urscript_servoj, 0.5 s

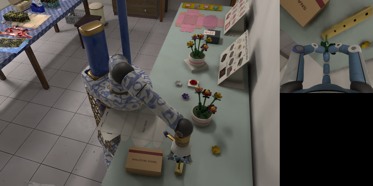R joints 35 56 43 77 -37 61 -49, 613 -94 142, 1 4 -100, 48 88 4, 10, tips 0 -13 132, 12 7 132, -10 6 132. Torso joints 594. Base. Camera 887 -537 1085, -55 45 -70, 67 74 -5
servoj([0.6159, 0.9733, 0.7429, 1.3516, -0.6498, 1.0587, -0.8550])
rq_move(238)
set_thumb([0.000, -0.013, 0.132])
set_index([0.012, 0.007, 0.132])
set_middle([-0.010, 0.006, 0.132])
set_torso([0.594])
set_base([0.000, 0.000, 0.0000])

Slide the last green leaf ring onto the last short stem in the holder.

servoj([0.5971, 1.0138, 0.7162, 1.3559, -0.6688, 1.0108, -0.8402])
rq_move(255)
set_thumb([0.000, -0.011, 0.130])
set_index([0.009, 0.005, 0.130])
set_middle([-0.007, 0.005, 0.130])
set_base([0.000, 0.000, 0.0002])
